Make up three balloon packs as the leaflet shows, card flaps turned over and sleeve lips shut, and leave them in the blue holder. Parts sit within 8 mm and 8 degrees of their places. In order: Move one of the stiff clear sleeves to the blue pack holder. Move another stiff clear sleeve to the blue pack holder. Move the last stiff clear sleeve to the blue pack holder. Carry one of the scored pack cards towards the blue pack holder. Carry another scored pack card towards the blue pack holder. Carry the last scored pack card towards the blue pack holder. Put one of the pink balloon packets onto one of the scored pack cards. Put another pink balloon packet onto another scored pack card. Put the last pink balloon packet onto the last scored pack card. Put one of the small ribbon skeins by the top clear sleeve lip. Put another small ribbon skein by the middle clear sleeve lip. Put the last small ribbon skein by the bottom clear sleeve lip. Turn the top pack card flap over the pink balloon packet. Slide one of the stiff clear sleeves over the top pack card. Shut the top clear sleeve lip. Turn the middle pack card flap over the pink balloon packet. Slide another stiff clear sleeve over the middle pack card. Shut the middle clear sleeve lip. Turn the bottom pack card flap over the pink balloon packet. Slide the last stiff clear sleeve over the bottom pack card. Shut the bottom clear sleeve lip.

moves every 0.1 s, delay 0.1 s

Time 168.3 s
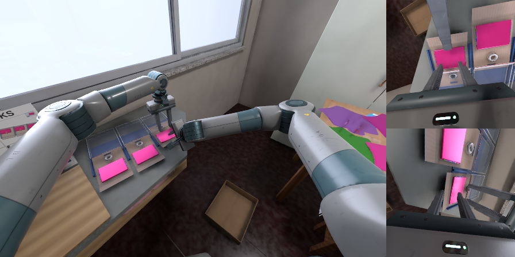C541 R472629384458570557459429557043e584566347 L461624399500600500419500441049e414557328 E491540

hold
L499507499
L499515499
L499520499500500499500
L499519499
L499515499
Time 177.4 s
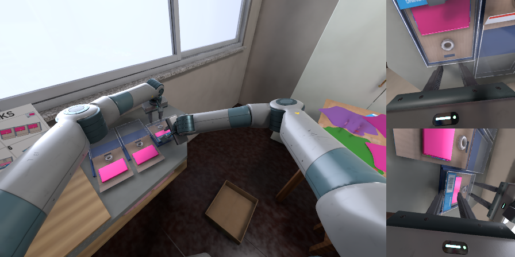C541 R466629392459571557458430557043e578565348 L441633427480594528419500441049e421561329 E491540

R508470489e509482500
R497472504e495481503
R489482514
R489498514
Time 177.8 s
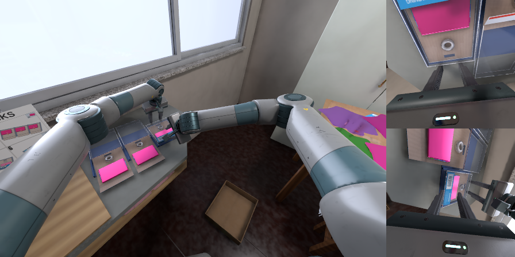C541 R468621389458571557458429557043e580561348 L441633427480594528419500441049e421561330 E491540

R493509507
R500515499
R503516495
R504516494
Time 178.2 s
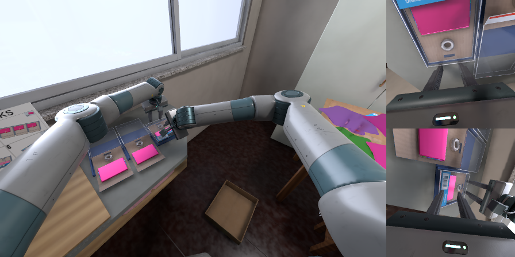C541 R466622392459571557458430557042e578560349 L441632427480594528419500441049e421560329 E491540

R503517496
R500513499
R498508502
R497504503
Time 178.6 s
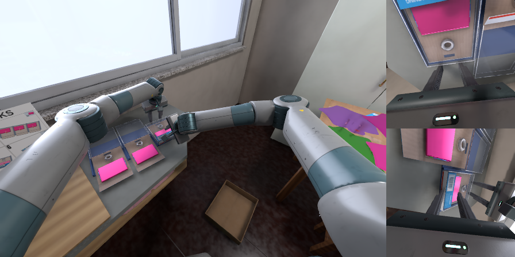C541 R467627391459571557458430557043e578564348 L441632427480594528419500441049e421560330 E491540

hold
hold
hold
R504493493 L499488500
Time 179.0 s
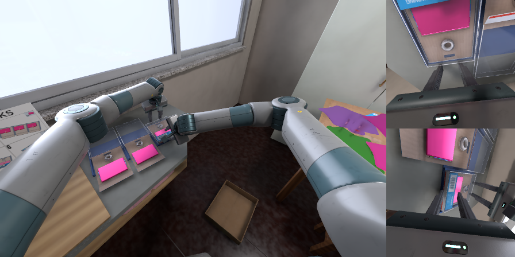C541 R466628392459571557458430557043e578564348 L440631427480594528419500441049e421560330 E491540

R510487484 L497477500
R515481469500500500500 L494466491498500498500
R514479457498500499500 L491464477496500497500
R502485448495500496500e493488502 L489474458493500495500
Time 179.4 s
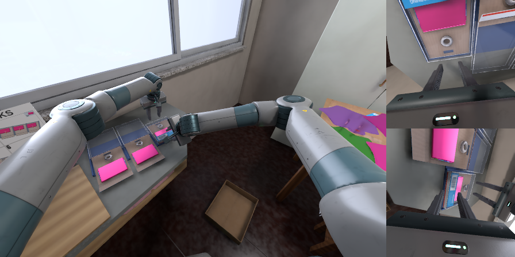C541 R470624386459571557458430557043e580563348 L439624426481594527419500441049e420557329 E491540

R490494443492500494500e476486506 L488486444491500493500
R479501440490500492500 L488497435489500492500
R475505438490500492500 L488501431489500492500
R474505438490500492500 L489500430488500492500
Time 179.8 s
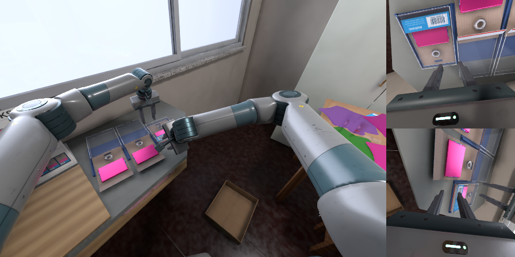C541 R467622368463578550454438563043e576559349 L436620409488598518419501441049e402554325 E491540

R475506440489500492500 L490500430488500492500
R474511450489500492500 L491500433488500492500
R473517463489500492500 L491502438489500493500
R477522482491500493500 L494507454492500495500
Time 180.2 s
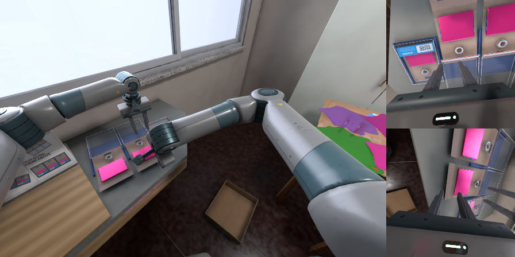C541 R457626348472588539448452571043e555559351 L432620385497600506419501441049e381556314 E491540

R483521498494500496500 L496512469494500497500
R488515510497500498500 L500512484
R489506515499500500500
R490498514503500503500
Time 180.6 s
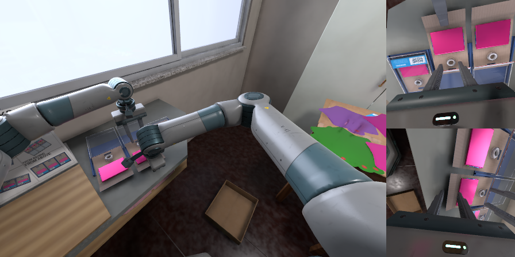C541 R452632349476591534446458573043e549562350 L431623377500600501419500441049e377559311 E491540

R491493512507500506500
R492491511511500508500
R492491512512500508500
R491493514511500508500
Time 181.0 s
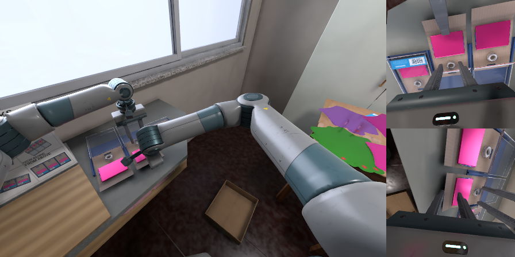C541 R449630353470586541449449570043e549562350 L431624377500600500419500441049e377559311 E491540

R489496515510500508500
R489497516510500507500
R488497516510500507500e499508499
R489497515509500506500e498506499
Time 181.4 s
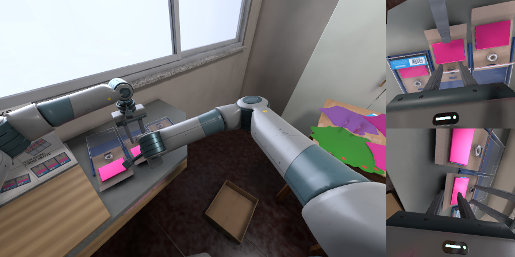C541 R444629359463577552455436562043e549565350 L431624377500600500419500441049e377559311 E491540

R491497513508500506500
R495498508
hold
hold
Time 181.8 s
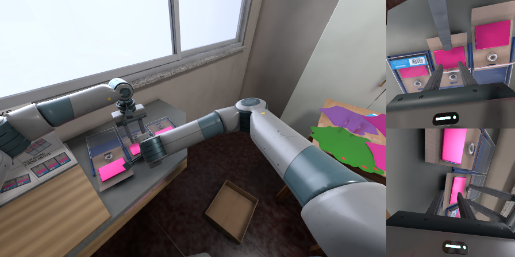C541 R442628362459571557458430558043e549567350 L431624377500600500419500441049e377559311 E491540

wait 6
R501499500 L501499500
L501499501
R502499500
hold
hold
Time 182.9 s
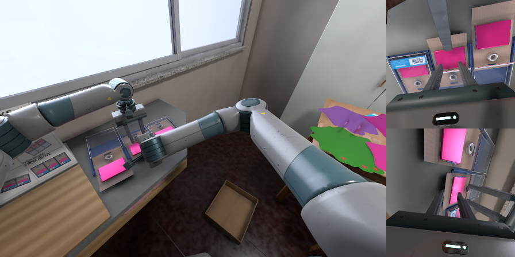C541 R442628363459571557458430557043e549567350 L431624377500600500419500441049e378559311 E491540

hold
L501507500
L500514500
L499520501500499500500
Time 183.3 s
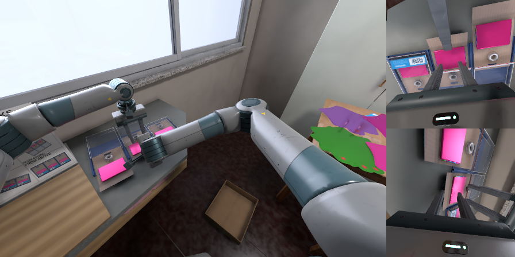C541 R442628363459571557458430557043e549567350 L431625378500600500419500441049e378559311 E491540

L499519501
L500515500
R500498499 L501511500
R499493501500499501500 L501507499
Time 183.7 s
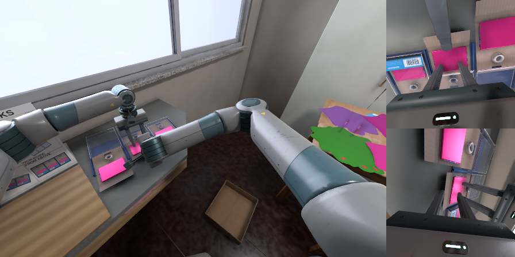C541 R442628363459571557458430557043e549567350 L431632378500600500420500441049e378563311 E491540

R497488504 L501503498
R493484511 L502503497
R488483516500499500500 L502503497
R486485520 L502503497
